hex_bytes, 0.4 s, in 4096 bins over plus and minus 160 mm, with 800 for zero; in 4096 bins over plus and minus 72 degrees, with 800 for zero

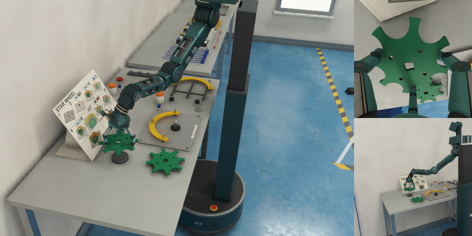R -235 950 1220, 0 100 0, 86 0 52, 115, tips 0 -76 152, 54 31 154, -51 30 153. Base. Camera 1053, 1 56 83, 100 -2 0

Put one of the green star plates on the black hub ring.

7FF7F766780080080052C80080080080D8008007F47F37F3800800800
